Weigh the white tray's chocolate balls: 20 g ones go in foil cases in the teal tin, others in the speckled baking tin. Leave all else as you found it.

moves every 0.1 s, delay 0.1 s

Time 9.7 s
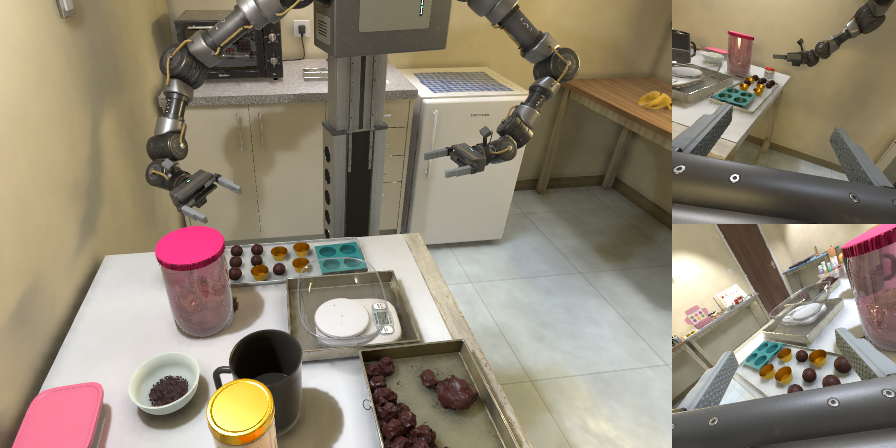C533 R430642483582507443443523421110e394580565 L571641538406507468468500595110e667586594

hold
B500500497
B500500489
B500500478
R499500501 B500500466
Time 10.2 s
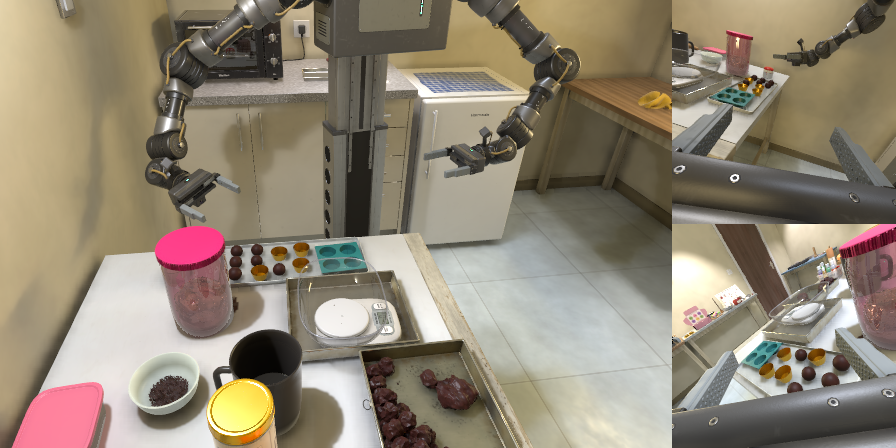C533 R427642485580507441441523423110e393580569 L569641537405507471471500596110e666586590

B500500455
L499500500 B500500445
R499500501 B500500438
L499500500 B500500430
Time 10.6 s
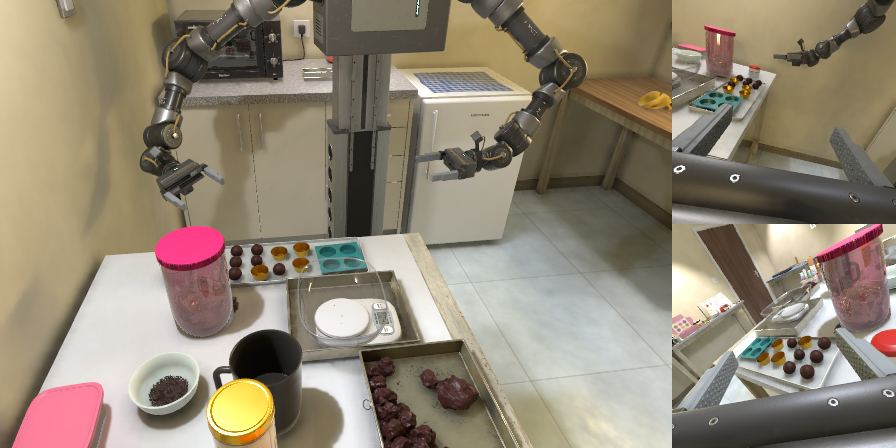C533 R410642502571507429430523432110e389580589 L558641531401507485485500599110e662586570

B500500425
B500500420
B500500417
R500500501 B500500415
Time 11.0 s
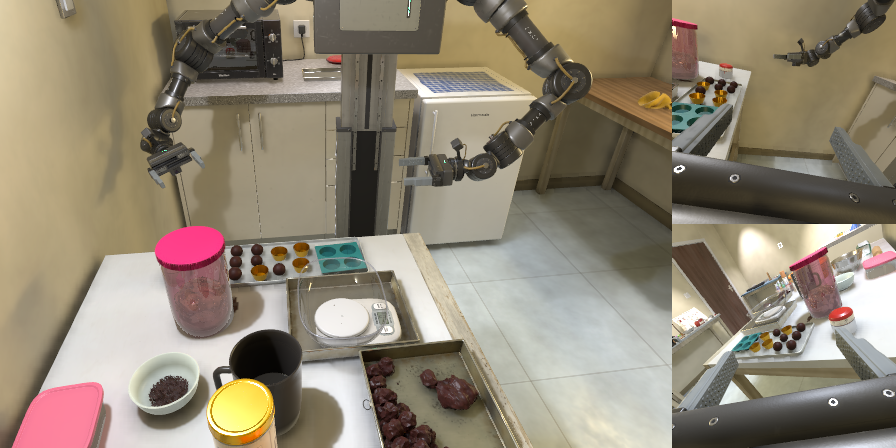C533 R389642531553507415417523450110e389580621 L540641526401507508508500600110e651586540

B500500417
B500500419
R500500500 B500500422
B500500427
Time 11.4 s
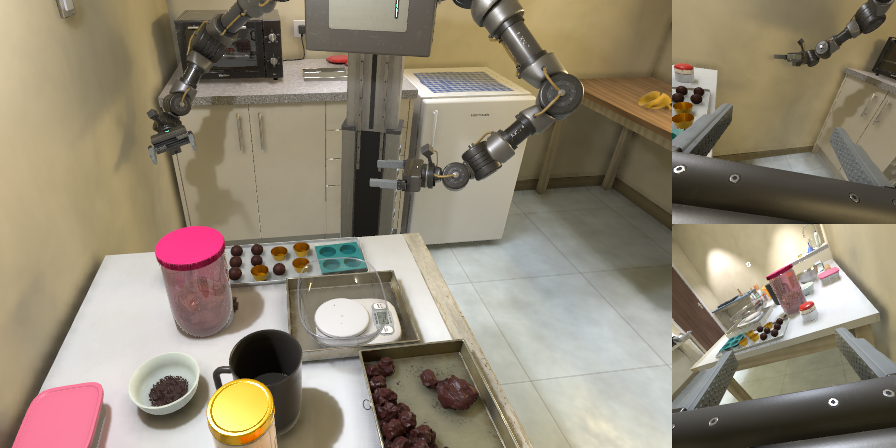C533 R376642566532507405407523470110e396580653 L521641526405507531531500595110e632586514

B500500435
B500500442
R500499499 B500500451
B500500462
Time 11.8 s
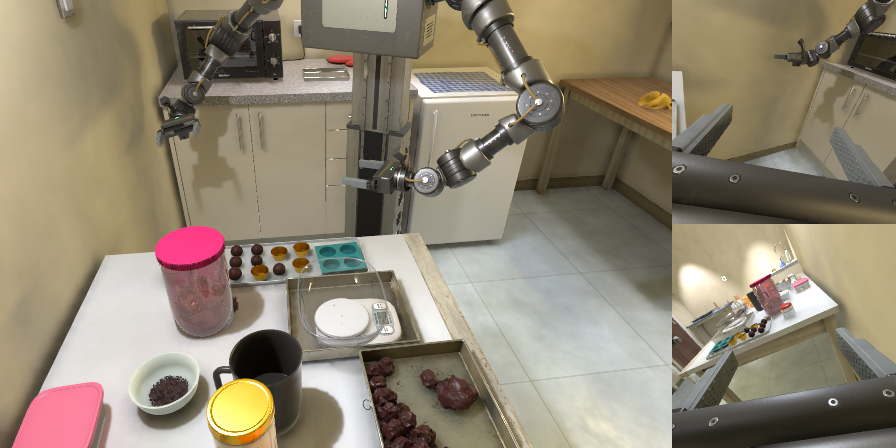C533 R371642590517507402404523485110e403580670 L509641528411507545545500589110e618586500

R500499498 B500500473
R501500498 L501500499 B500500484
R501500498 B503500492
B513500487
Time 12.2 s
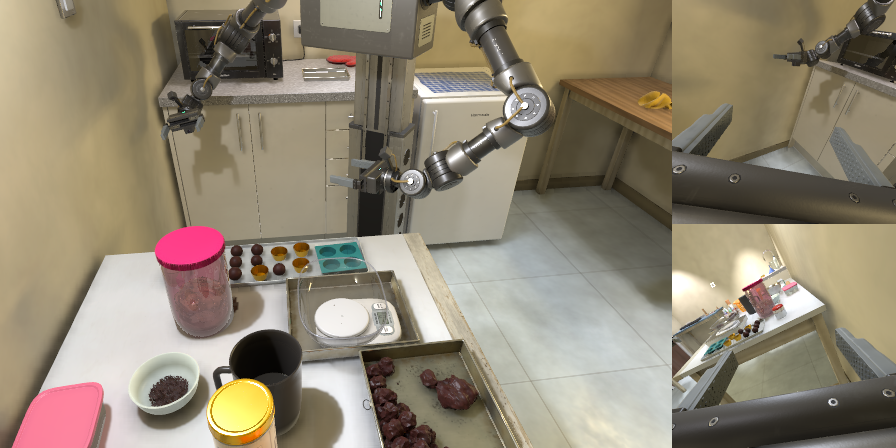C533 R370642600510507401403523492110e409580681 L503641529414507551551500586110e609586493

B529499471
B544498454
R496503497 B553497446
B555497445
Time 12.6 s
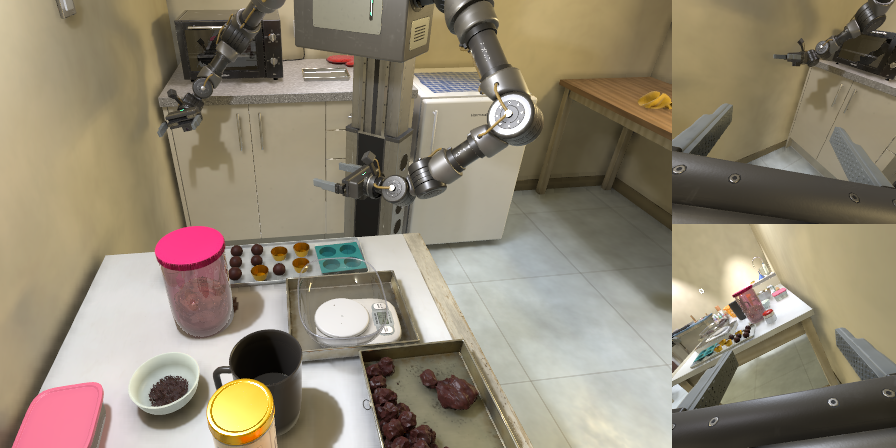C533 R363642605498507400403523503110e410580680 L487641519421507560560500580110e587586471

R499501501 B550498450
R502499503 B538499462
R503498503 B522499478
hold
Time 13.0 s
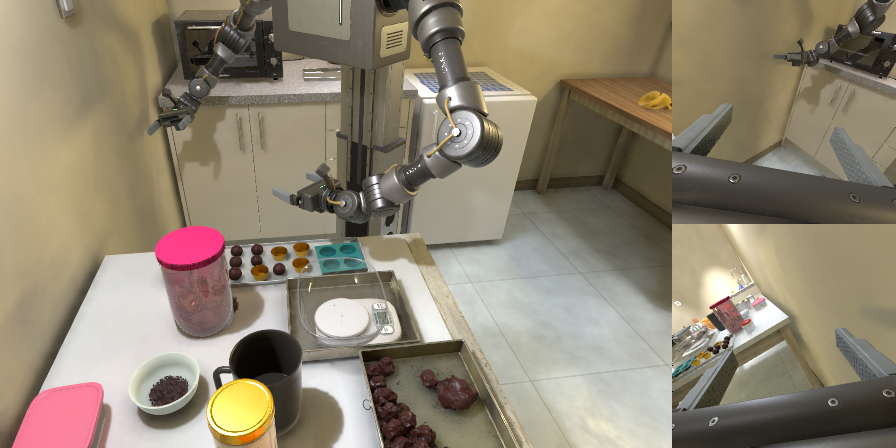C533 R354643609488507401404523514110e411580679 L468641510428507569569499572110e565586453

R502498500
L503499501
hold
hold
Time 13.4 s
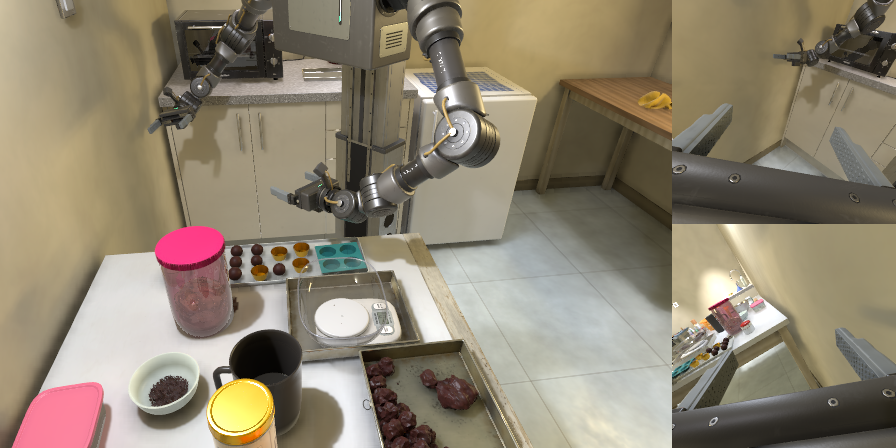C533 R355642610487507401404523514110e411580679 L468641510428507569569500572110e562586451

hold
hold
hold
L501503495500495497460
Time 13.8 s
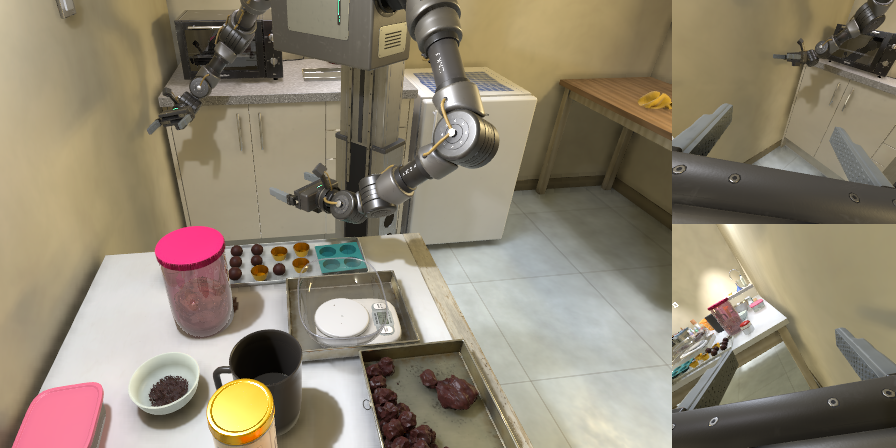C533 R354642609487507401404523514110e411580679 L468641510428507569569500572110e562586451

L501507488499490494460
L502511483499486491460
L502512481499484490500
L503513480499483489460
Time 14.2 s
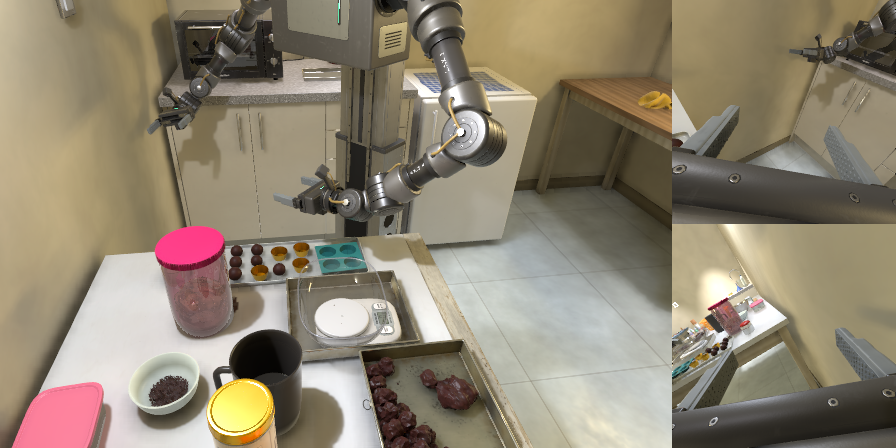C533 R354642609487507401404523514110e411580679 L468644506421514559559495580089e566586452

L503513479499482489470
L503513479499482489500
L503513480499483489500
L503513479499483489500
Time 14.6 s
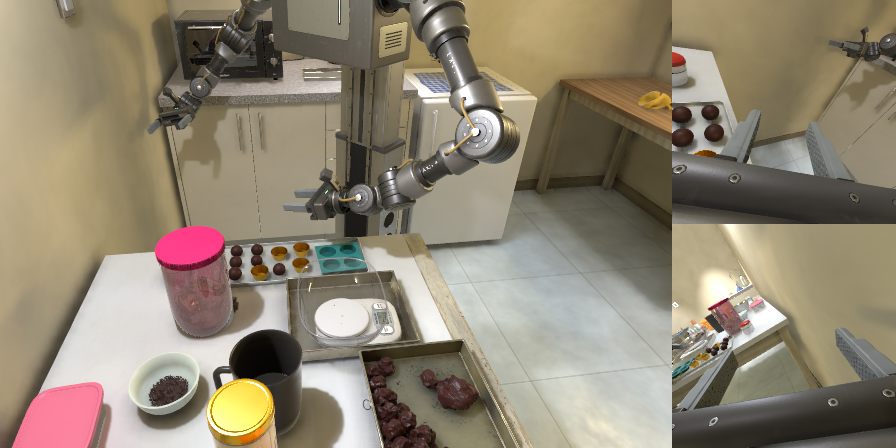C533 R354642609487507401404523514110e411580679 L469649497412528537536489593052e575586455

L504513479499483489500
L504513479499482489500
L505513480499482489500
L505513480498483489500
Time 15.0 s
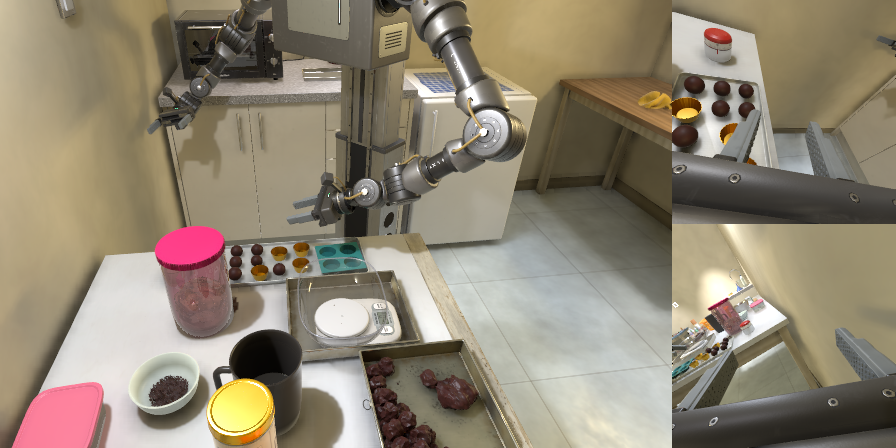C533 R354642609487507401404523514110e411580679 L471654489411542517512486598052e578586457

L505513479498483489500
L505513479499483489500
L506514479499482489500
L505513480499482489500
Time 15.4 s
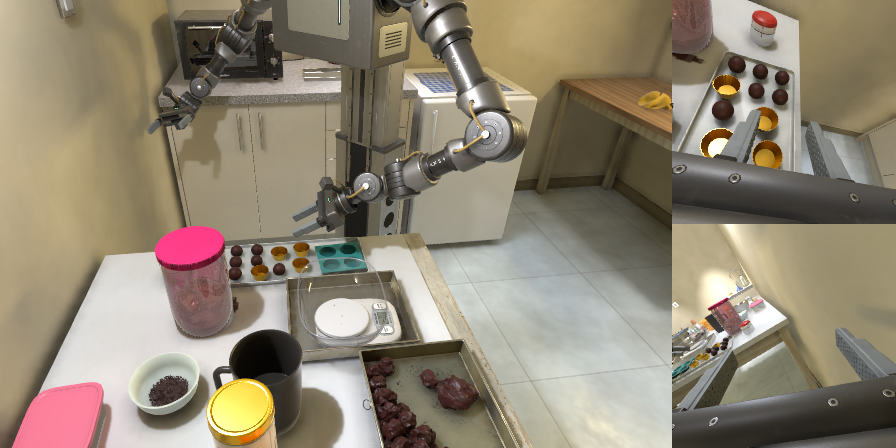C533 R354642609487507401404523514110e411580679 L473659482415553499491488599052e579588459

L506513480499483489500
L506512480498483489500
L507512479498483489500e491508504
L507512482499483489500
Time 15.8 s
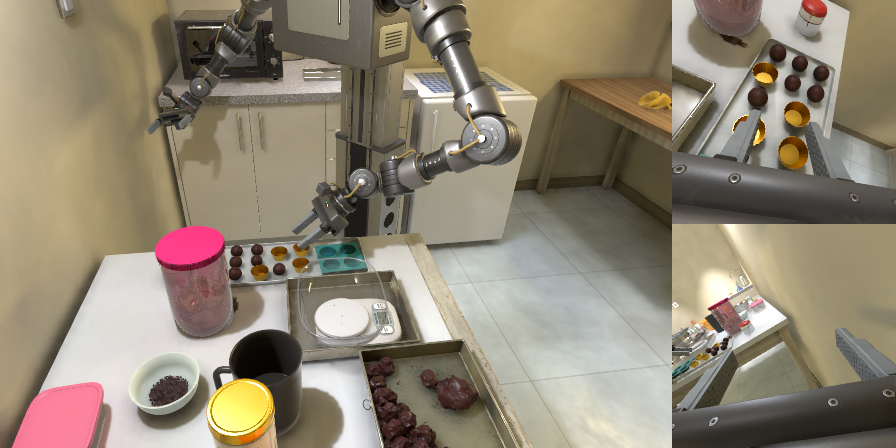C533 R354642609487507401404523514110e411580679 L475664474428565478465493593052e577592462

L507511482499484490500
L506510485499487492500
L504507488499490494500
L503504493499494496500
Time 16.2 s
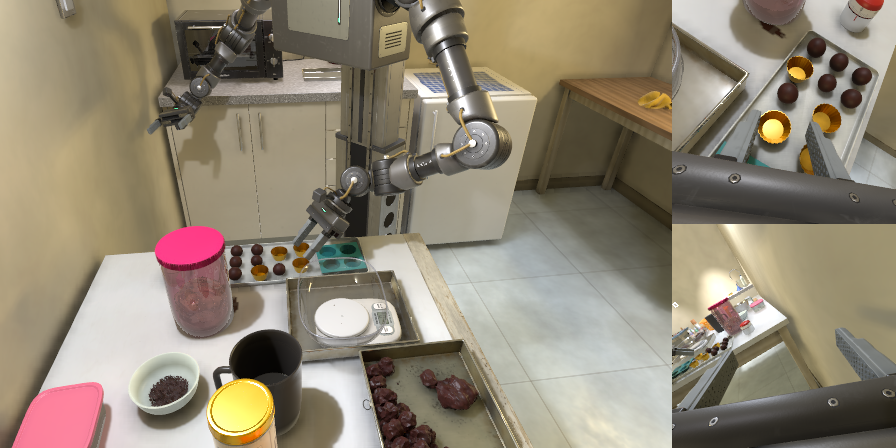C533 R354642609487507401404523514110e411580679 L478668467440572465448499586052e574594463

hold
hold
hold
L498508499
L496515498501500500497
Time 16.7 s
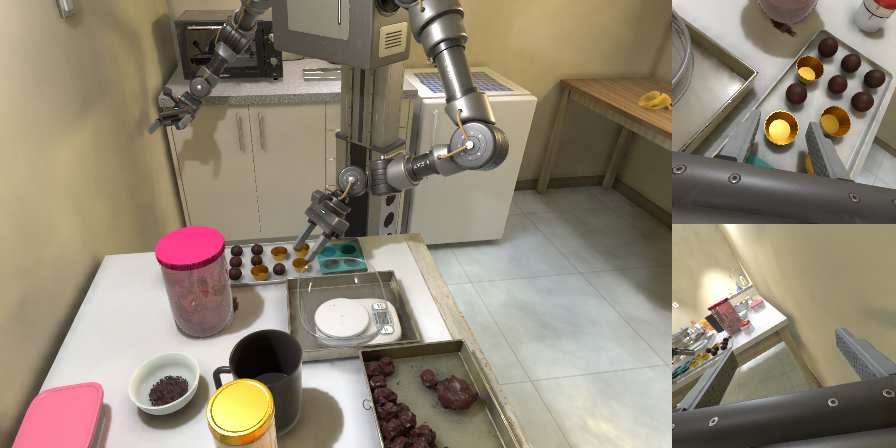C533 R354642609487507401404523514110e411580679 L478668467442573463446500584052e574595464

L495517497
L496512498
L498507499
hold
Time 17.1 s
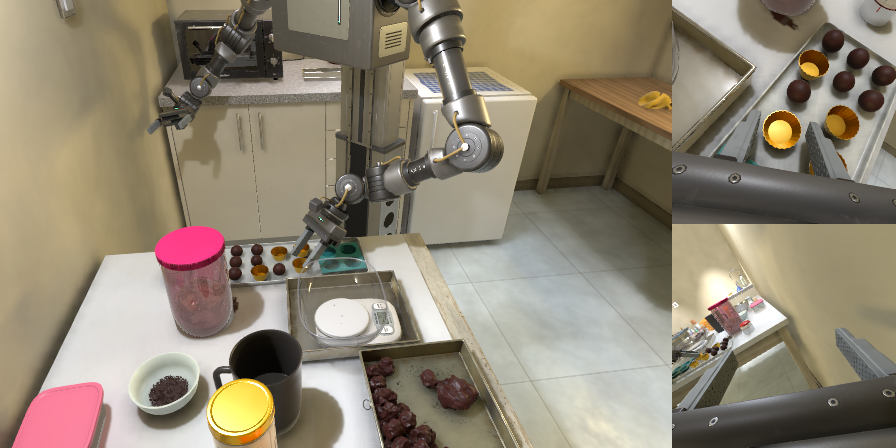C533 R354642609487507401404523514110e411580679 L476674466443573464446500584050e571597465

L500500500500500500497
L500500500
L500500500500500500497
hold
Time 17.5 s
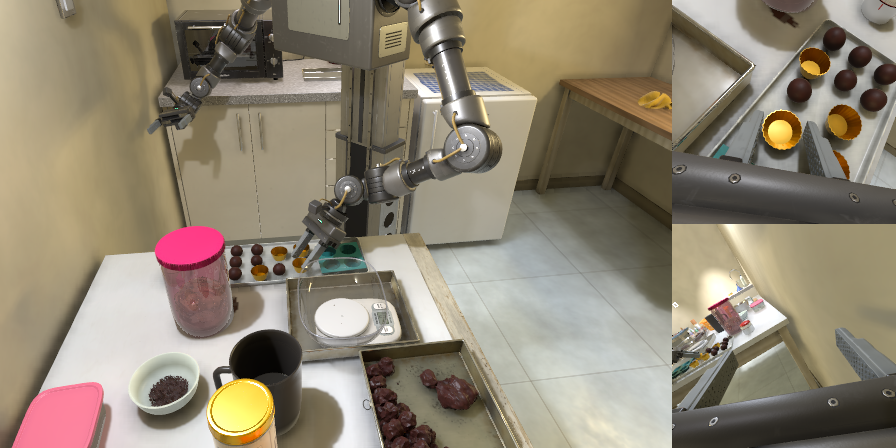C533 R354642610487507401404523514110e411580679 L476674466443573464446500584044e571597465

hold
L511489500500499500500
L523480500500498500500
L537478500500497500500
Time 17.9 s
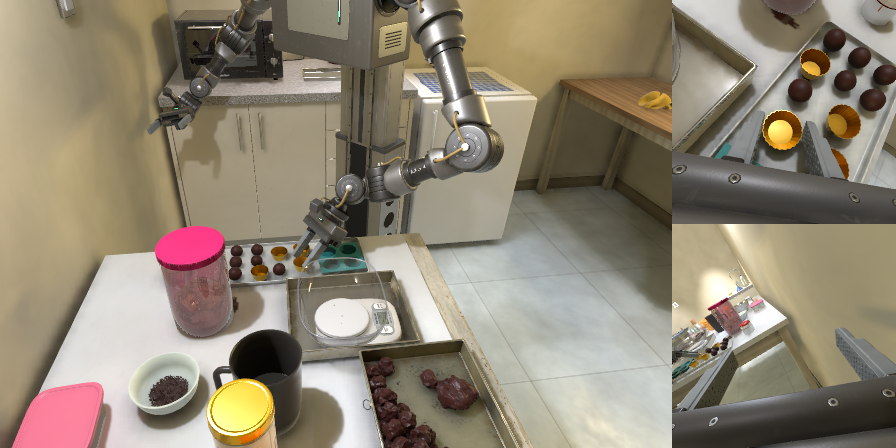C533 R354642609487507401404523514110e411580679 L480671466443573463445500584043e575595464

L542485501499496500500
L539495501499496500500
L531503501
L517505500
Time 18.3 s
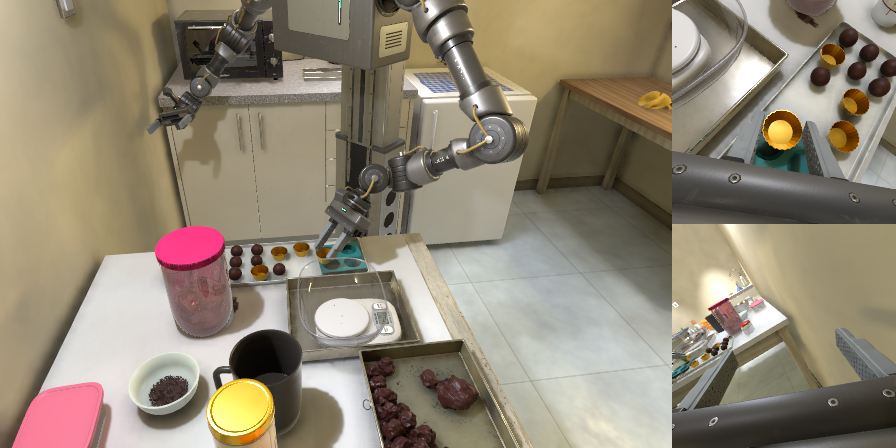C533 R354642610487507401404523514110e411580679 L494668466445573460442500581043e585591465

L507503500
hold
hold
L500506500
L500512499500499500500
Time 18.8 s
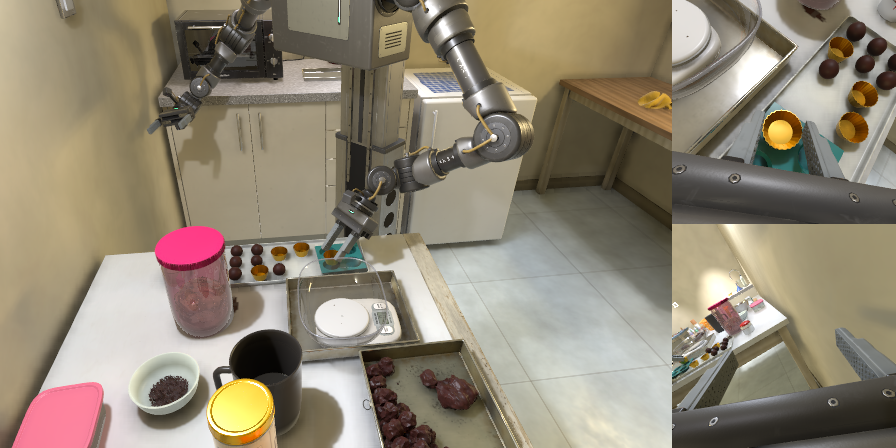C533 R354642609487507401404523514110e411580679 L496668466445573460442500581043e586590466

L499514500
L499511500500500500506
L500506500
hold
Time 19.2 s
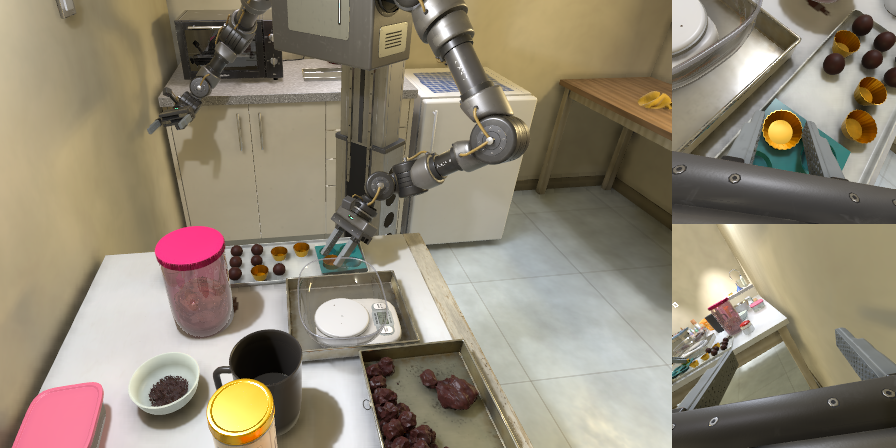C533 R354642609487507401404523514110e411580679 L495673466445573460441500581047e585592467

hold
hold
hold
L496488504500501500500
L489478509500504500500
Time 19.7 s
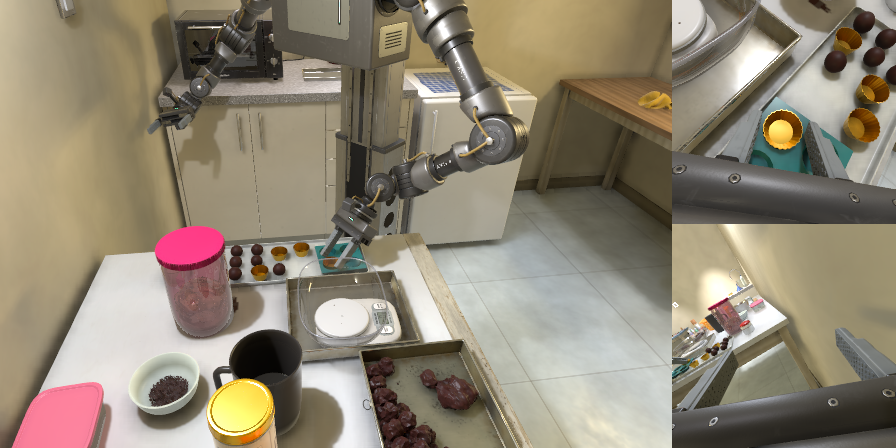C533 R354642609487507401404523514110e411580679 L495672467445573460442500581049e585592467

L478477519501509500500
L469485528501514500500e484503493
L465496532500515500500e478508495
L467502530500515500500e476510497
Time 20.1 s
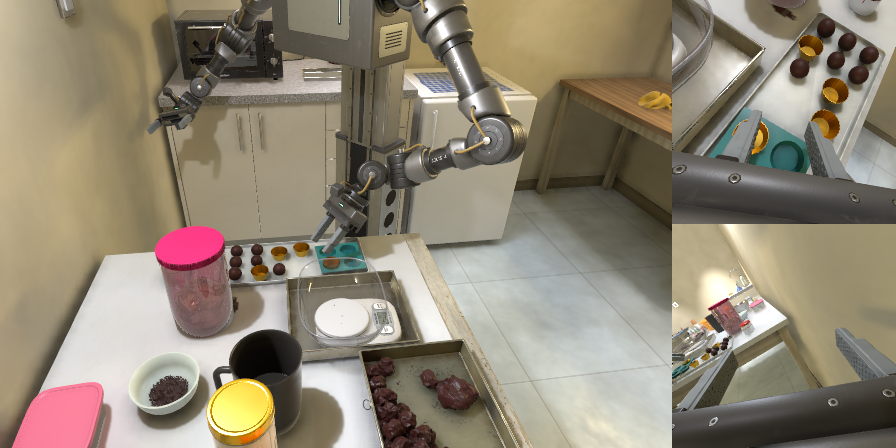C533 R354642610487507401404523514110e411580679 L487666474440574468452500588049e583592465

L473506525500513500500
L480506519500510500500
L489504511500506500500
L495502505
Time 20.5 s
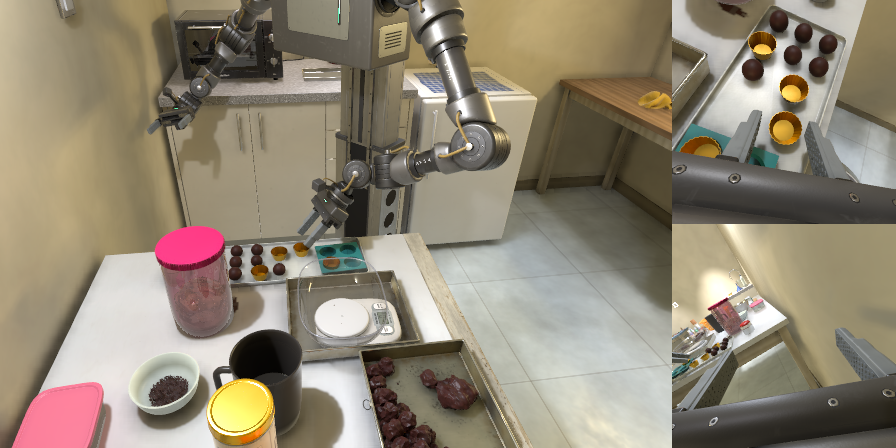C533 R354642609487507401404523514110e411580679 L477668483436573477466500594049e575596465

hold
hold
hold
L499508499
L497515498500500500497
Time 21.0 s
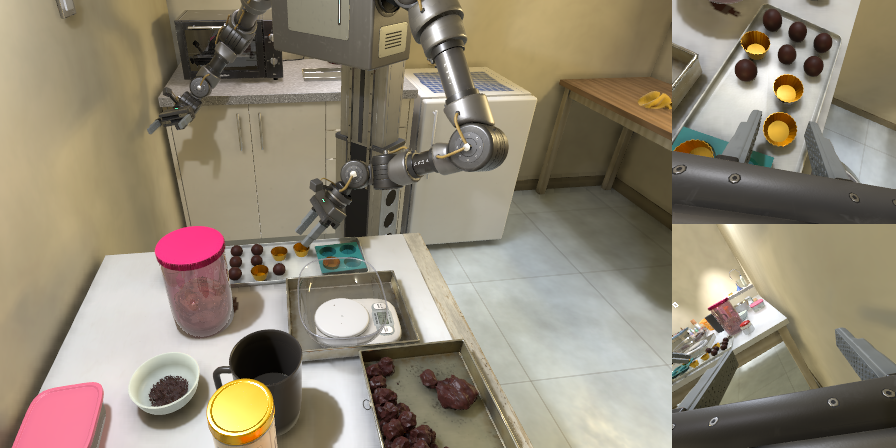C533 R354642610487507401404523514110e411580679 L477668484436573478467500594049e574596465

L496518498
L496513499
L498507499501500500497
hold
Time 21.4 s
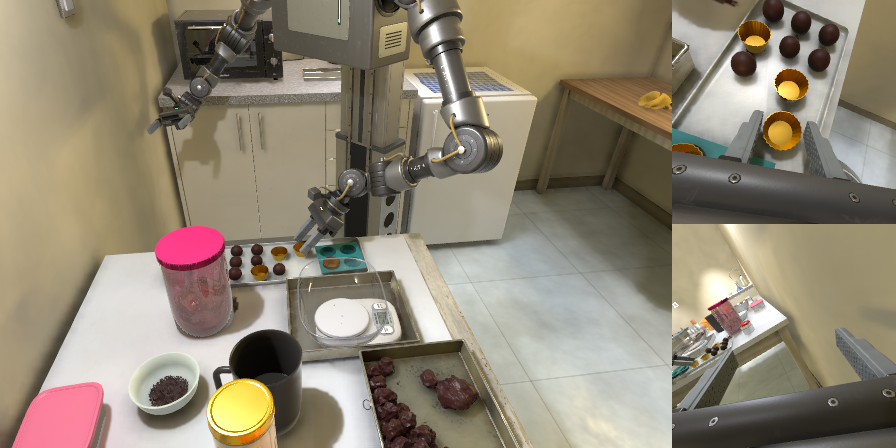C533 R354642609487507401404523514110e411580679 L475674483436573478467500595043e571598466

L500500500500500500497
hold
hold
hold
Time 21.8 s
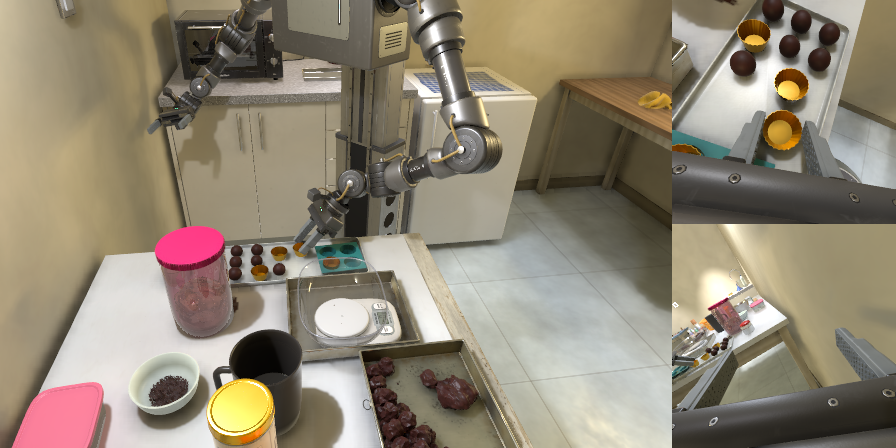C533 R354642610487507401404523514110e411580679 L475674483436573478467500595042e571598466

hold
L511490498500497500496
L522481496500494500509
L534480493500489500500
L538488493500486500500
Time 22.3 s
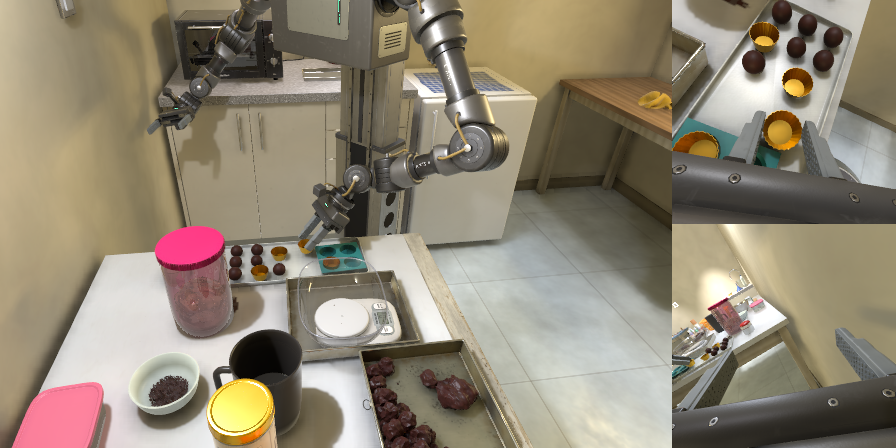C533 R354642609487507401404523514110e411580679 L482669482438574474461500592042e577596466

L535497494500486500500
L528501494499489500500
L515501496499493500500
L506501498
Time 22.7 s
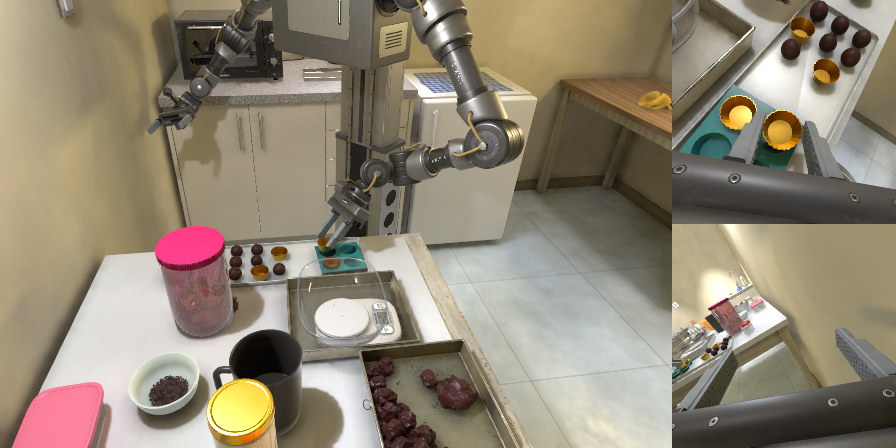C533 R354642610487507401404523514110e411580679 L493668480442574465448500585042e584596471

hold
L500500500
hold
L500502500
L499507499
L498509499
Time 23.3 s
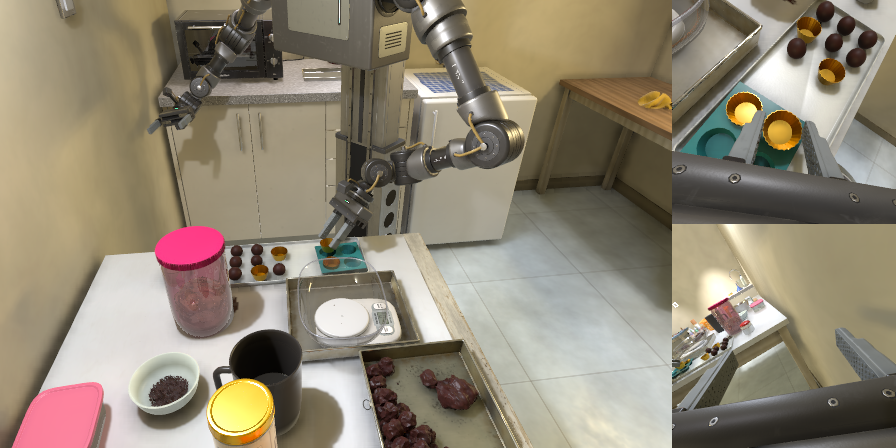C533 R354642609487507401404523514110e411580679 L493669480443574464447500585042e584597471

L498509499
L499506500500501500510
L500503500500501500507
hold
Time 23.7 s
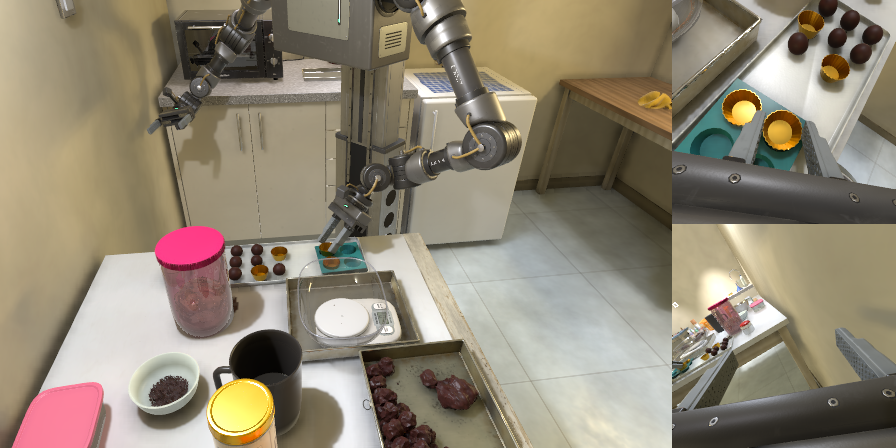C533 R354642609487507401404523514110e411580679 L492672479442574464447500585042e583597472

hold
hold
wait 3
L486497499500501500500
L472493499500503500503
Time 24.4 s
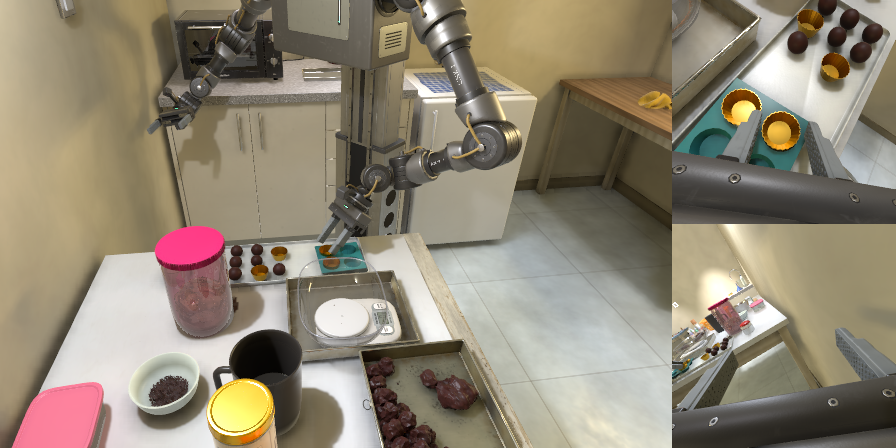C533 R354642609487507401404523514110e411580679 L493672479442574465448500585049e583597471

L457489499500506500500
L452489500500507500500e468503485
L451490499500507500500
L454493500500506501500
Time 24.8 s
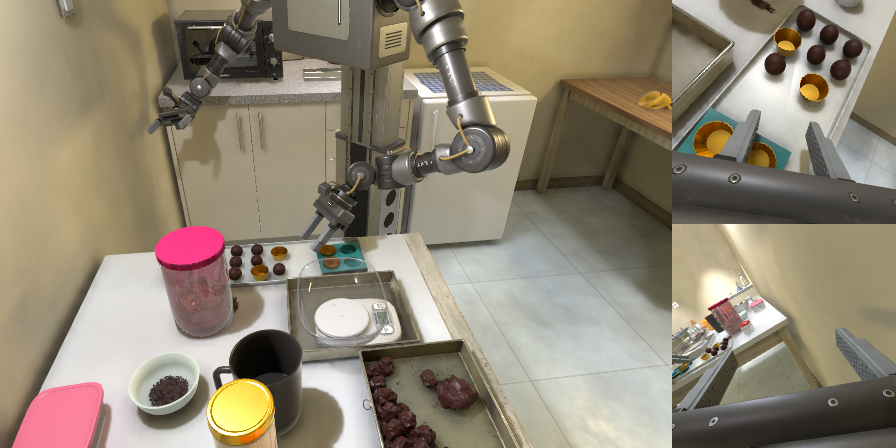C533 R354642609487507401404523514110e411580679 L477668479440573469454500589052e571599467

L463498500500505501500
L473502500500504500500
L484503499
hold
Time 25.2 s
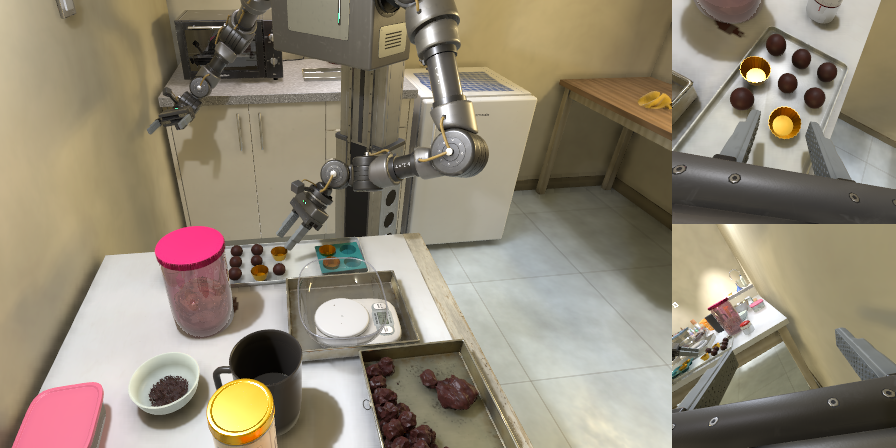C533 R354642609487507401404523514110e411580679 L464668479438573472459500591052e564600466

hold
hold
hold
hold
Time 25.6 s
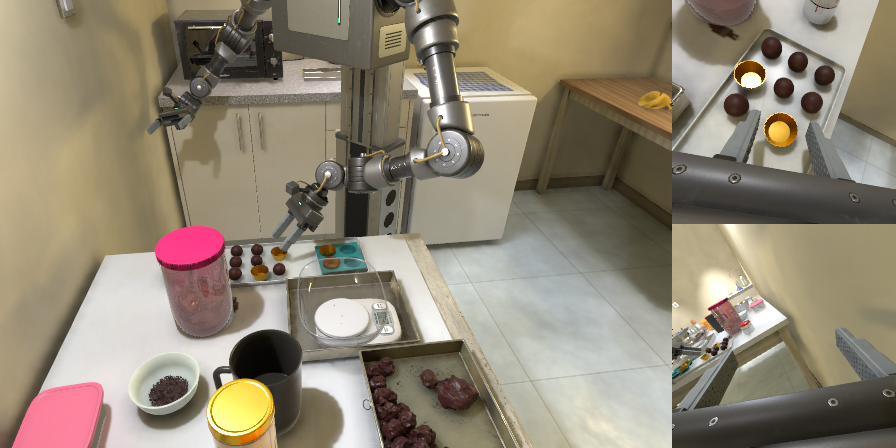C533 R354642609487507401404523514110e411580679 L463668479438573472460500592052e562600465

L498508500
L497515499501500500497
L496518499
L497514499
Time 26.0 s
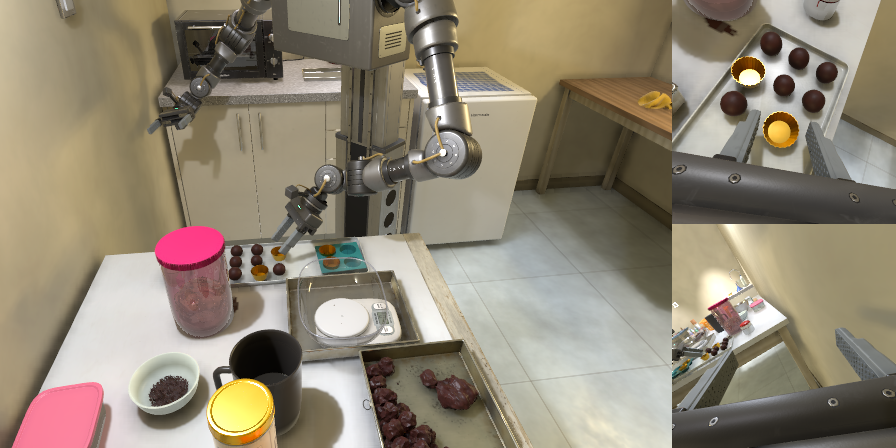C533 R354642610487507401404523514110e411580679 L462672478438573473460500591052e561601466

L498508500
L500503500500500500497
hold
L500499500500500500497
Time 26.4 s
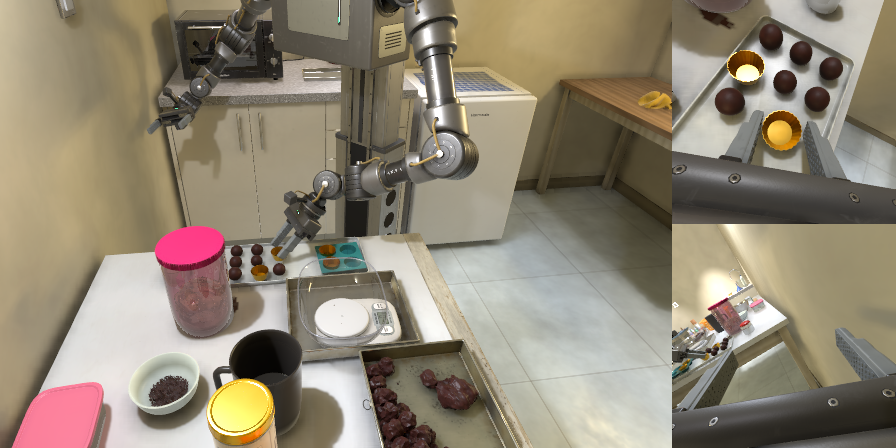C533 R354642609487507401404523514110e411580679 L461674478438573473460500592046e560602467

L500499499
L500500499500500500497
hold
hold
